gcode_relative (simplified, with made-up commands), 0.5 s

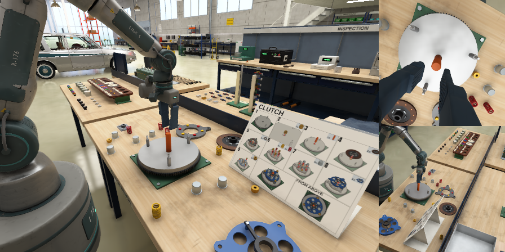R 468 157 168, 0 0 -100, -44 90 1, 33. Base. Camera 336 -561 494, 28 86 -42, 95 -31 -1

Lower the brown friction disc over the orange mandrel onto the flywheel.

G91 G1 X3.8 Y2.2 Z-2.2 A-0.1 B0.1 C0.0 S33.1
M100 (base) 64.4 26.7 0.0
